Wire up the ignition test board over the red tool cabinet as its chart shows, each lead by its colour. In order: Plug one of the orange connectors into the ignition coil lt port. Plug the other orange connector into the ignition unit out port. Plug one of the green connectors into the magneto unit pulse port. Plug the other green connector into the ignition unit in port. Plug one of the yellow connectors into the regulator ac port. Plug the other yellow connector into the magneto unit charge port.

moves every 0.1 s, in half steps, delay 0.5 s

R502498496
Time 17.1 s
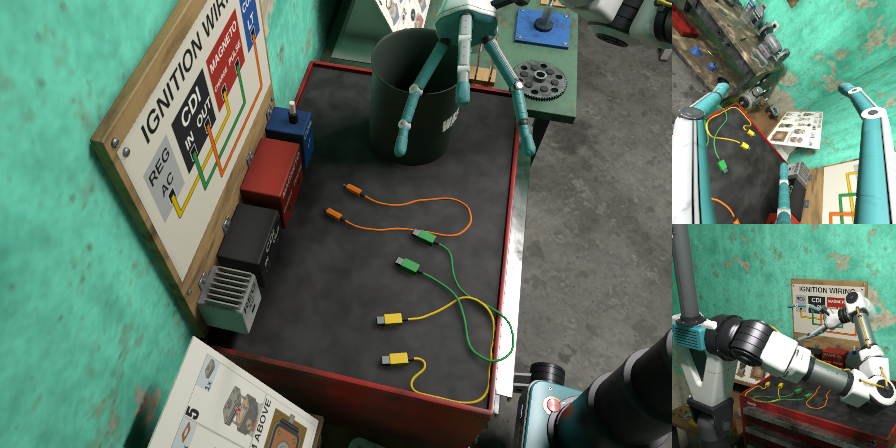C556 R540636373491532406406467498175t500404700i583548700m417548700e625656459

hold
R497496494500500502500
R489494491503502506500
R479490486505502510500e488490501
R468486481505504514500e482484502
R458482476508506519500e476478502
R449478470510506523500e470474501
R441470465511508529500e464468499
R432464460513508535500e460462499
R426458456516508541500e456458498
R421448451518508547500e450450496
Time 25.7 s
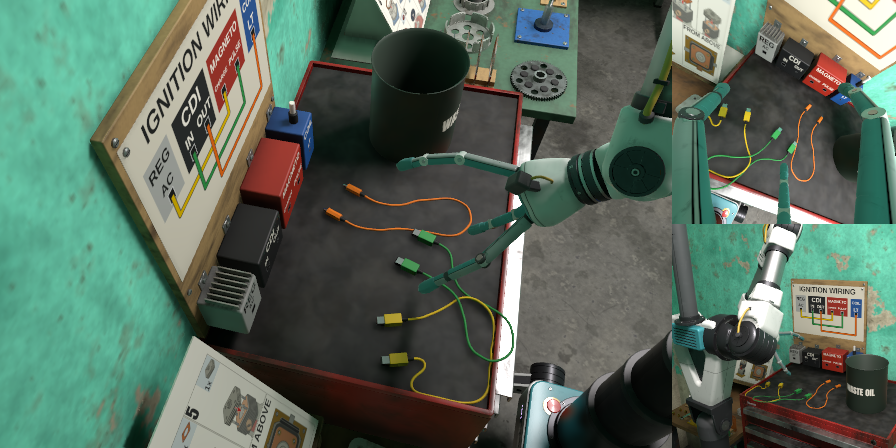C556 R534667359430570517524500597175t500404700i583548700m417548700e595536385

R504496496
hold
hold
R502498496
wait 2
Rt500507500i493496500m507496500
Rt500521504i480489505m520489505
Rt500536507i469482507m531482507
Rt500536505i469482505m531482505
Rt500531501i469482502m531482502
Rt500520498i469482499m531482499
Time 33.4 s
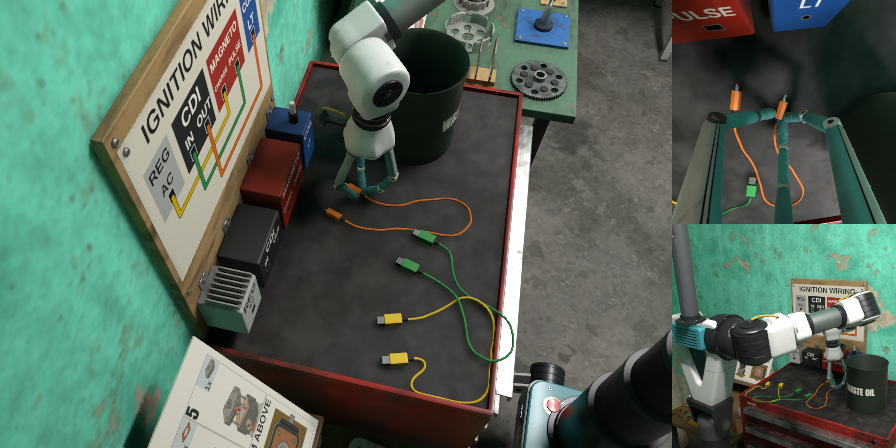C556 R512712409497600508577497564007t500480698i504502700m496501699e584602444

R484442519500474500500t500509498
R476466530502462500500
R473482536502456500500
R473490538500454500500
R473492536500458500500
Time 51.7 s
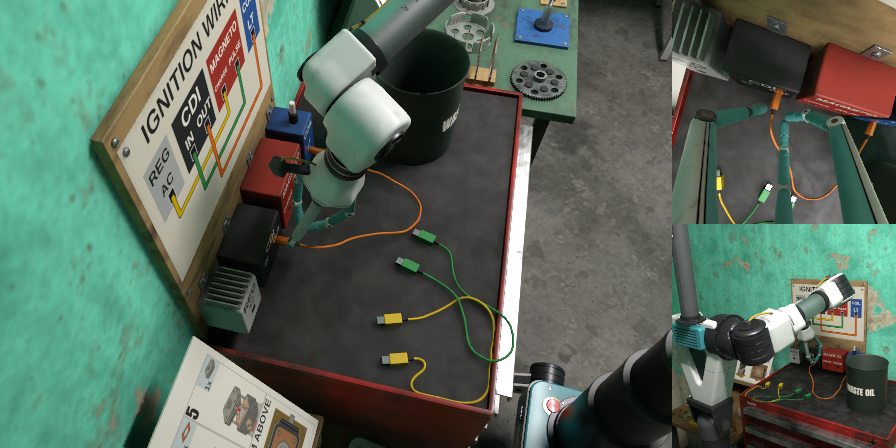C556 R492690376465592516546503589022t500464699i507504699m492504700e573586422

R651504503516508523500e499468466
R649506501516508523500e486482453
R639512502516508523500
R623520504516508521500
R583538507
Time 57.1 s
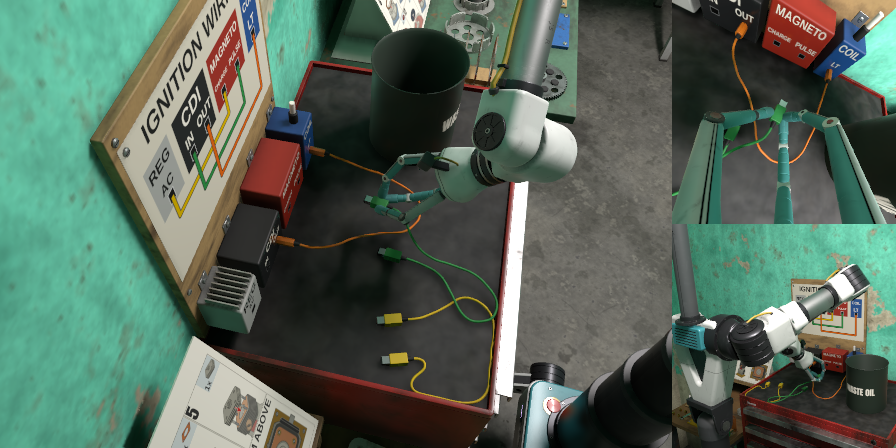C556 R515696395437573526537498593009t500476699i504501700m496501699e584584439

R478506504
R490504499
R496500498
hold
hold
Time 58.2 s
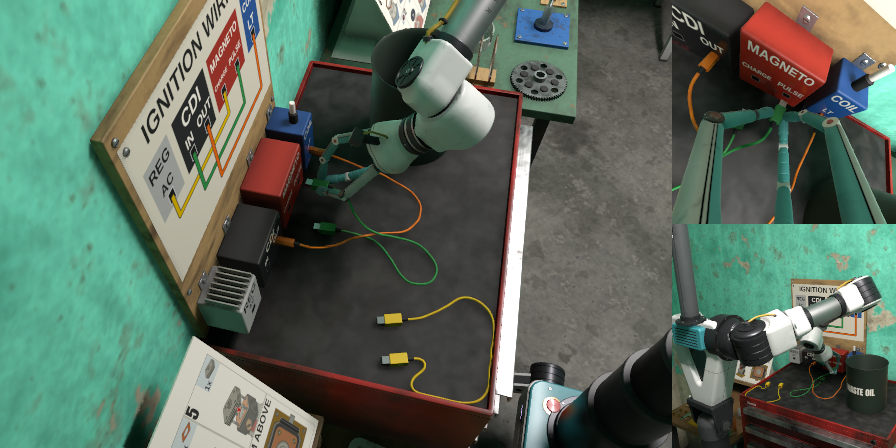C556 R495697404435573520527498596009t500476699i504501700m496501699e587589444

R486498501e507526515
R488498501
R490498501
R492496501
Rt500514496i478488489m521489490
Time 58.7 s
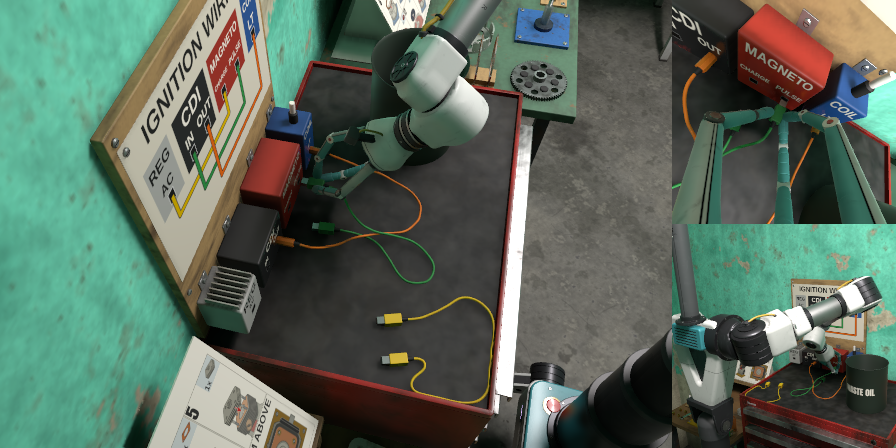C556 R492697405434573518523497597009t500476699i504501700m496501699e587590445

R494498501t500516495i476487487m523488488
Rt500518495i474486486m526487487
hold
hold
R488498501500506502500t500529489i461478475m539479476
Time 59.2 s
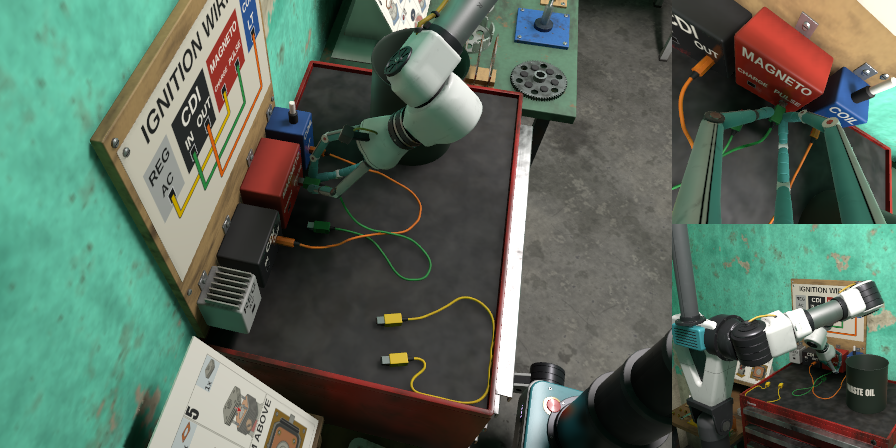C556 R491698405434573517523497597008t500476699i503501700m496501699e588592446

R480498502500512502500t500544480i446470457m554470458
R474498502500514502500t500545479i445469455m555470456
R468498505
R462498507
R461498509
R463498509
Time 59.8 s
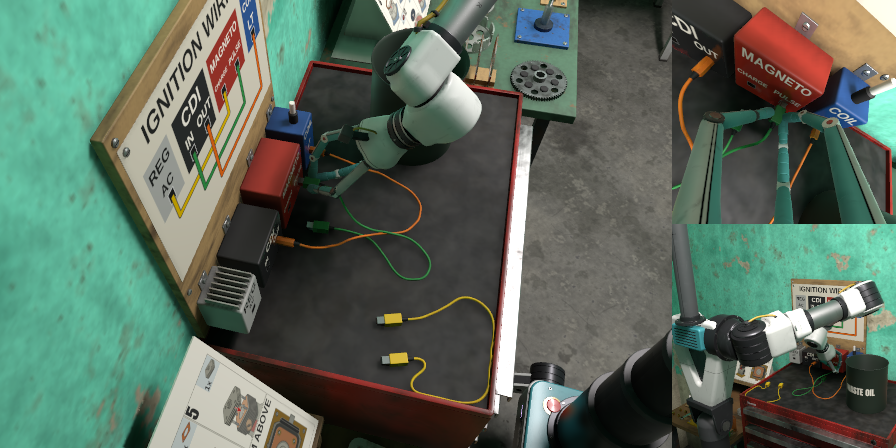C556 R490698405434573518524497597007t500477698i503501700m496501699e587593445

R471500509i449467458
R490500505m559468455
R506500503i451467460
R510500503500502502500
R510500501
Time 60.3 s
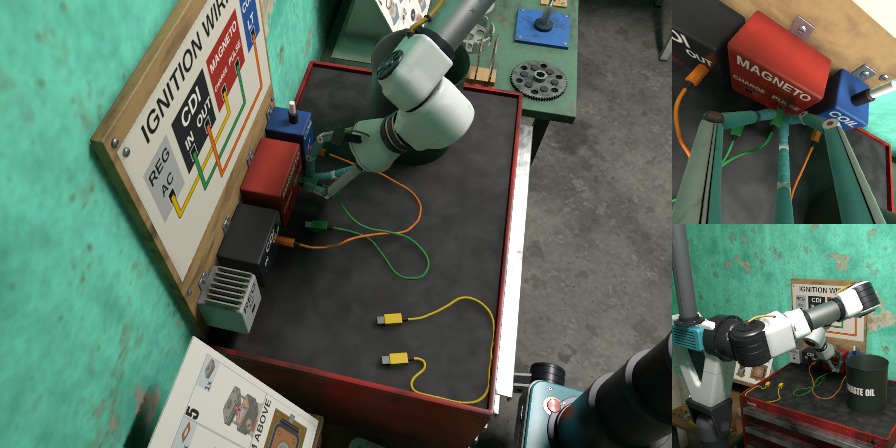C556 R488697405436574521528497596008t500480696i499503697m493503700e585594443

hold
hold
hold
Rt500512495i476482485m533483482
Rt500481500i509502502m499502499
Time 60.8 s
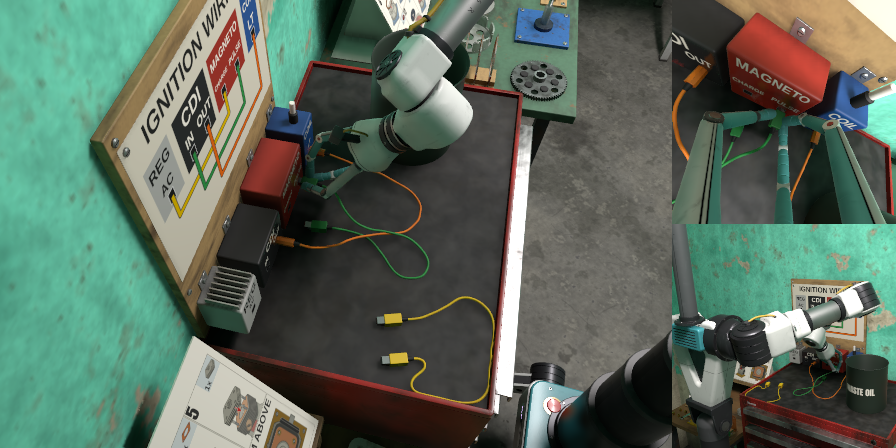C556 R488697405435573521528497596008t500480696i498503697m493502700e585594444

Rt500481500m499503500
Rt500480500
Rt500495501
Rt500504502
Rt500507503
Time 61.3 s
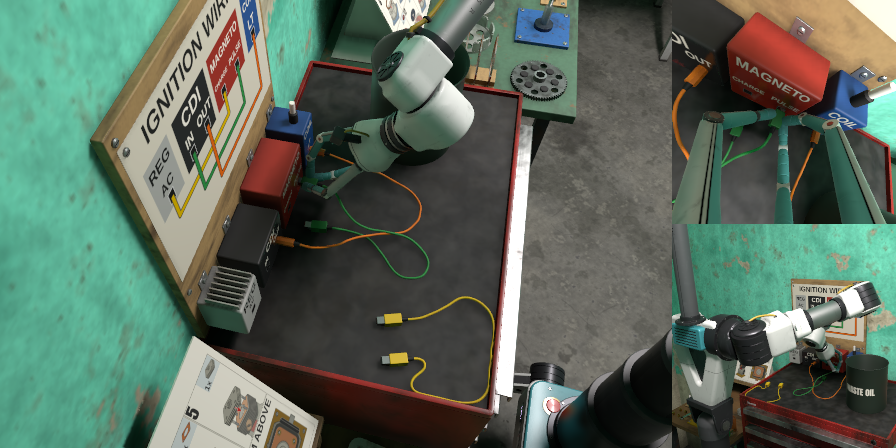C556 R488698406435573521528497596009t500475696i500500697m493500700e586594444

Rt500505502
Rt500502501
hold
hold
R510498499502504504500
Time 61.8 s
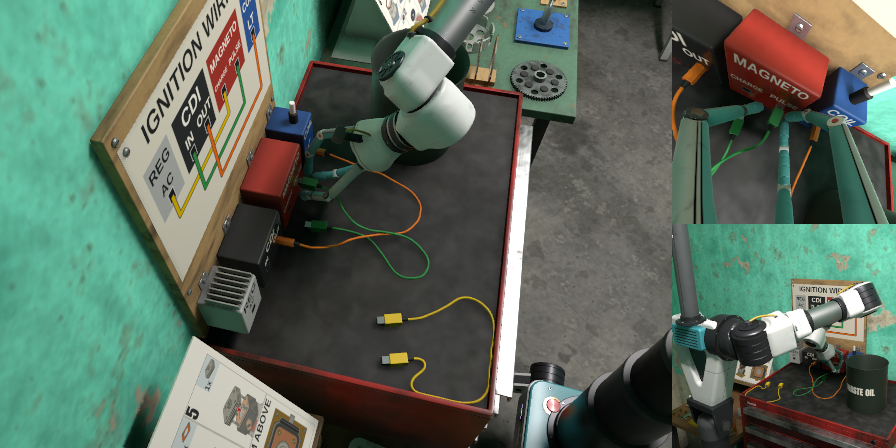C556 R489698406435573521529497596024t500462698i507504699m493504700e586594444

R518500496505508510500
R523506492505516516500
R525510486508520521500
R527514482508524525500e467534469
R526514480508526525500
R524510478508524523500
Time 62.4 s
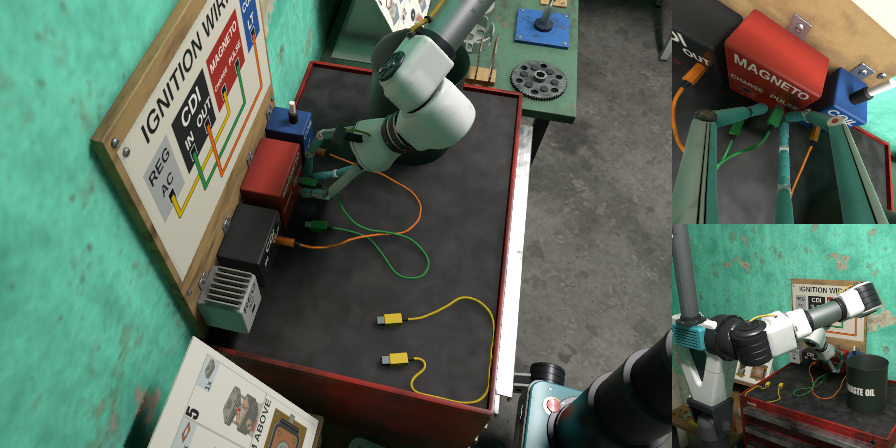C556 R490698406434572523530497595022t500465699i507504699m493504700e586594444

R520508476508520521500
R512502475506514518500
R506496473505510512500
R500494480503506508500
hold
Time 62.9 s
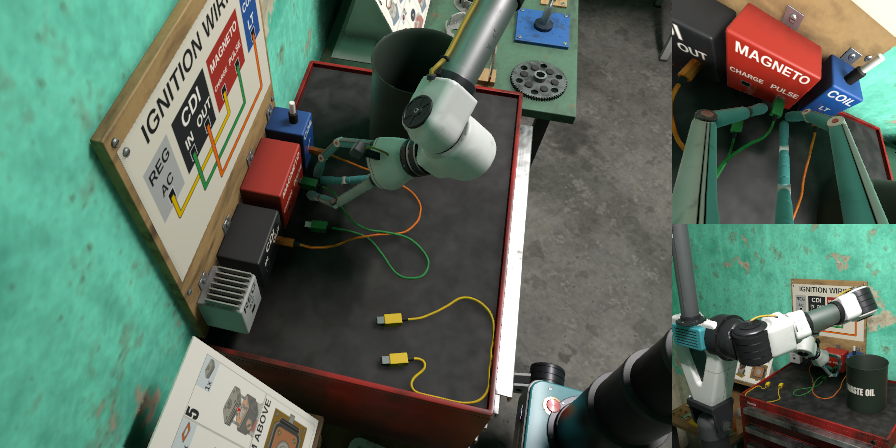C556 R494700404429560537545498590022t500465699i507504699m493504700e580600438

R501496494
hold
hold
hold
Rt500518501i502501500
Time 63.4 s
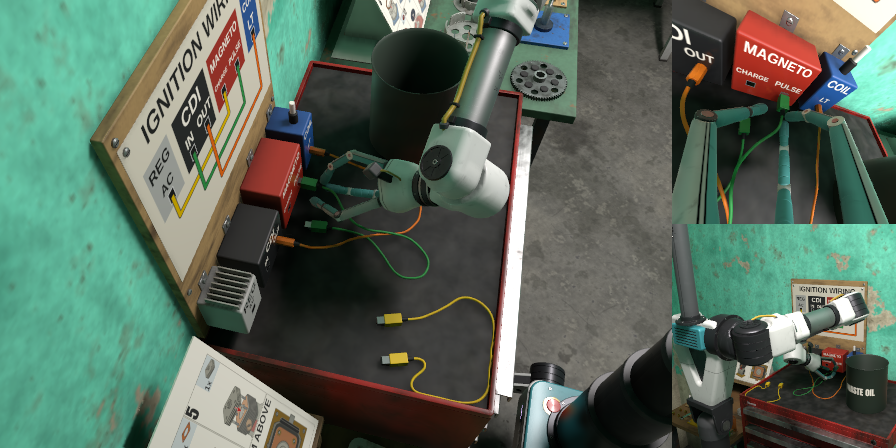C556 R495700401427553543551500586022t500465699i507504699m493504700e576604433

hold
Rt500519500
Rt500510499
hold
hold
hold
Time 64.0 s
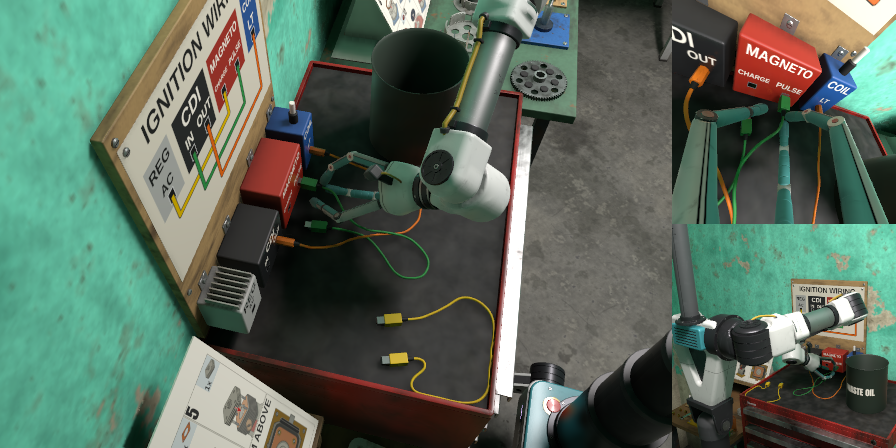C556 R495699401427553543551500586014t500479700i508505699m492505700e576604433

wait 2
R498498498
R494498501
R486498503
R482498506
R479496508
R471496513t500498502i502499501
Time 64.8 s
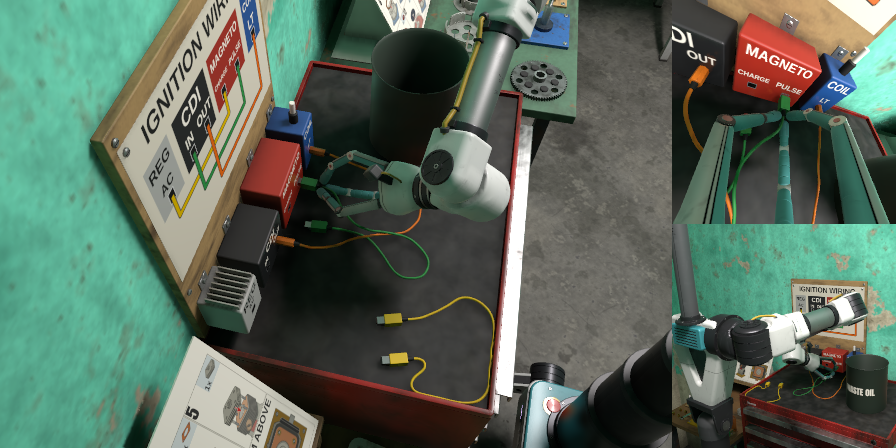C556 R495699401427553543551500586008t500489699i509506699m492505700e576604433

R467496515t500495503i504498502
R463494517t500491505i506496503
R462494519t500486506i509493503
Rt500481507i512492503
Rt500478507i514491503
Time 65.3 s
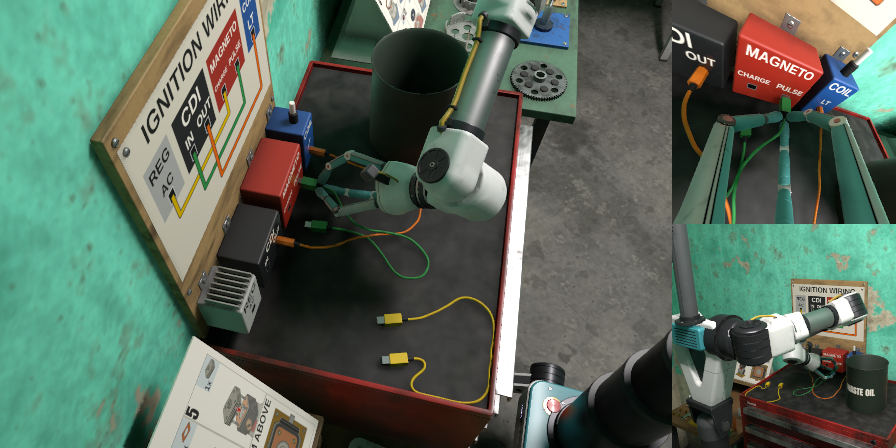C556 R494700401427554543550500586005t500493698i507507699m492505700e576604433

hold
hold
hold
hold
R486498503
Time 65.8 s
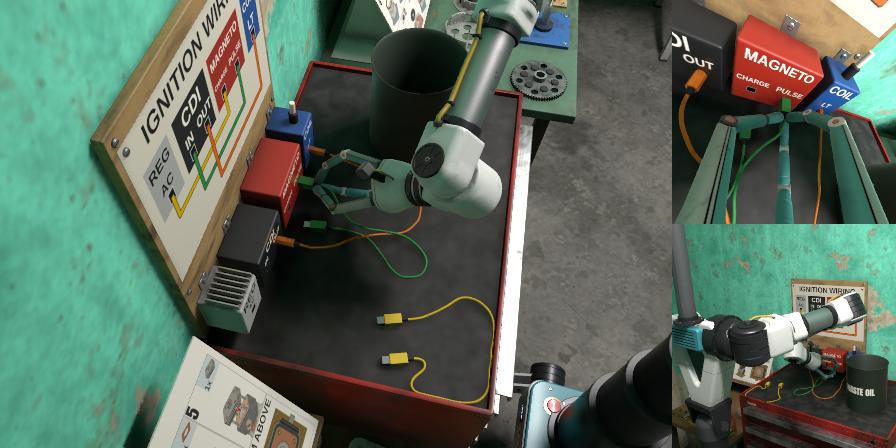C556 R493699402427554543550500586005t500493699i507506699m492505700e576604433

R504498496
R505500494
R503500492t500502497i499506499
Rt500515494i497511498
Ri494514497
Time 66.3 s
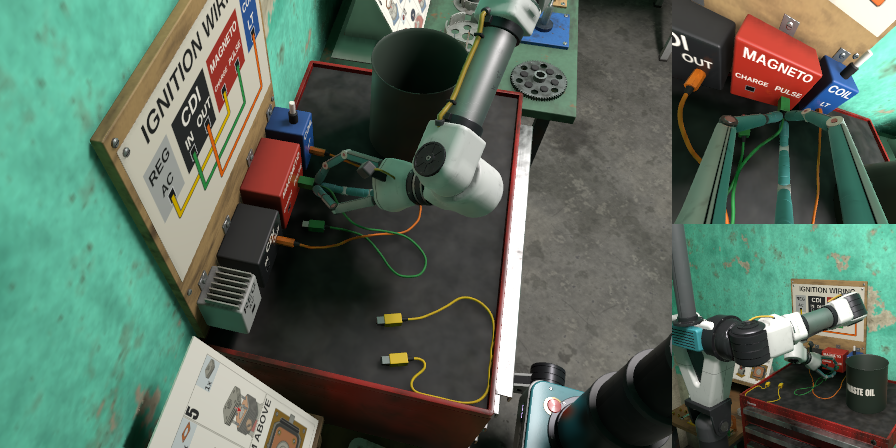C556 R493699402427554543550500586006t500490700i508503700m492505700e576604433

Rt500503499i497504499
Ri501496501
Ri503493501
Ri502495501
hold
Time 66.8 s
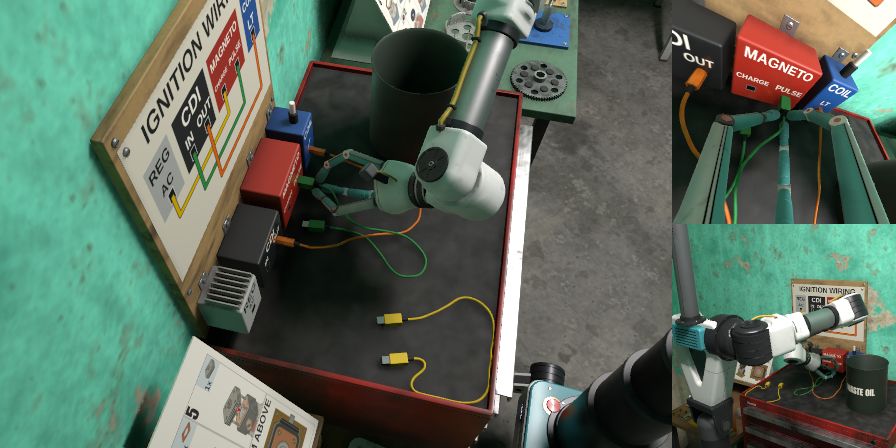C556 R493699401427553543551500586010t500489699i508511698m492505700e576605433

R504496498
hold
hold
R502498498
hold
hold
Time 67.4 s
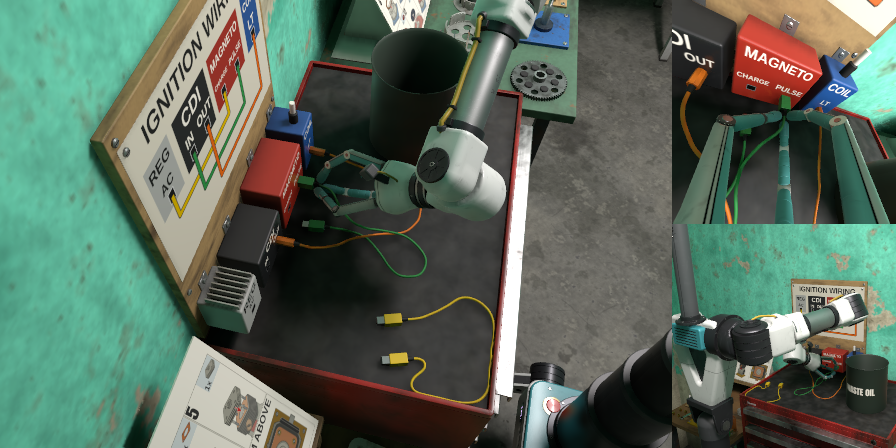C556 R494699401427553543551500586008t500489699i510506699m492505700e576605433

Rt500481500i498499500
hold
Rt500481500i498499500
Rt500490500
hold
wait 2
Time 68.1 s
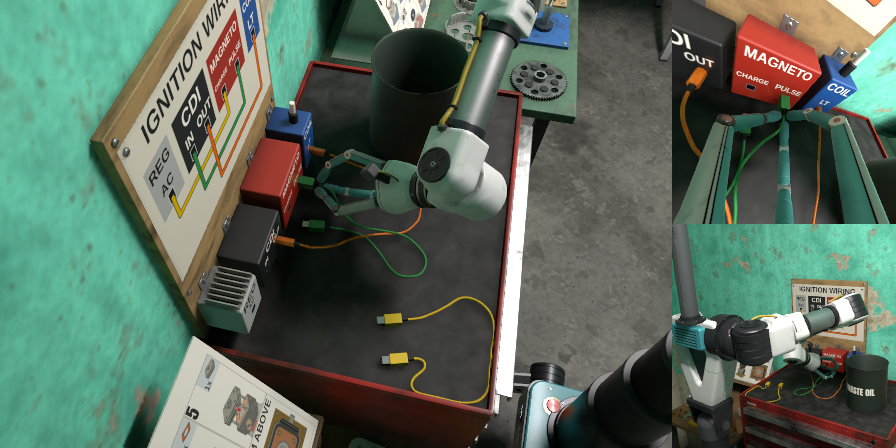C556 R494699401427553543551500586017t500474699i508505699m492505700e576605433

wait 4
R500498496
hold
hold
Ri500499500
Ri500498500
Ri500497500
Ri499496500
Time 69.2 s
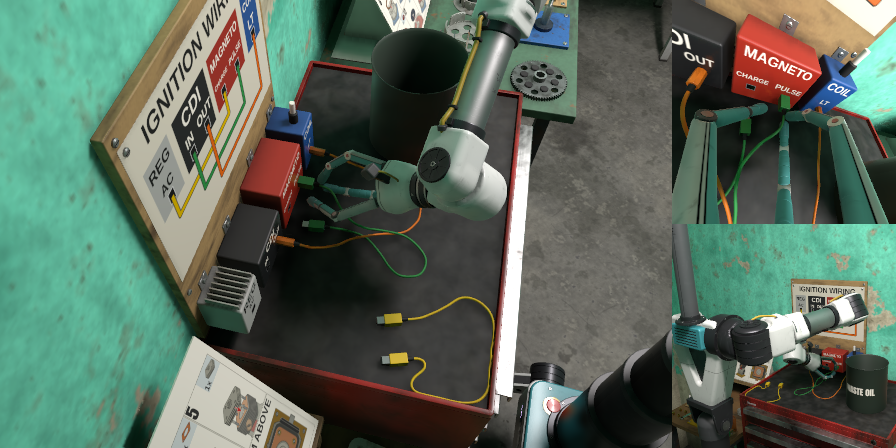C556 R494699401427553543551500586023t500464699i508505700m492505700e576605433

R506490497
R514476497i499496499
R520462494500498496500
R523454490497494492500i499500499e520454520
R519460486495488484500i500503500
R509474483492480477500
R498490480491474471500
R492496481489472469500
R488500477489470467500
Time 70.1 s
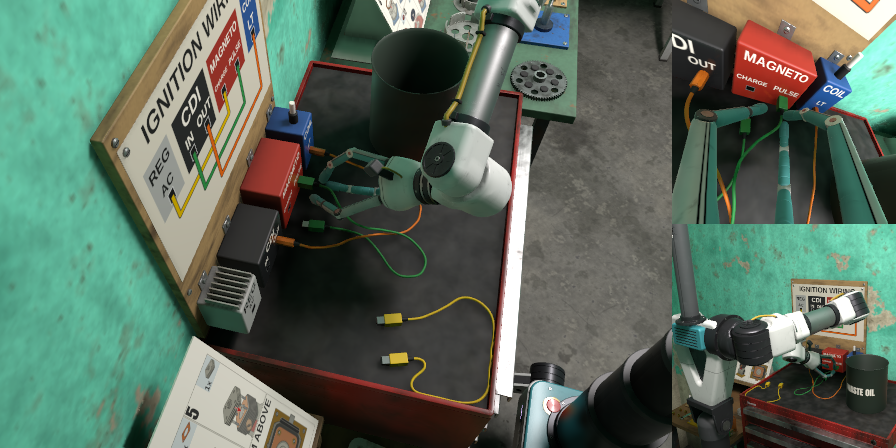C556 R497694401427555542549499587022t500464699i506501699m492505700e577601435

R488500477487470467500
R486500477487470467500
R488500479487472469500
R488498481490474473500
R490498483490478479500
